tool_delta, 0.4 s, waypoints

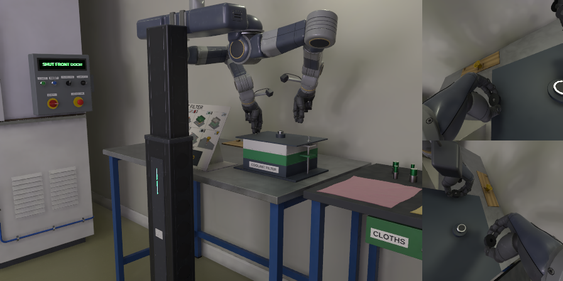R 363 192 1591, 0 100 0, -2 0 100, 23, tips 15 25 124, 24 64 126, 6 64 125, -10 43 56, -22 42 51. L 193 250 1694, -1 100 0, -42 0 -91, 23, tips 16 -27 124, 24 -64 125, 6 -64 125, -10 -42 57, -22 -41 51. Base. Camera 1270, 0 17 99, 100 1 0

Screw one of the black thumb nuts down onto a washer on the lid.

R500500500500500500485t502516496i498489497m500497499r500499501l501500501 L500500501500500540485t501473491i498513495m499513494r500500500l500500500
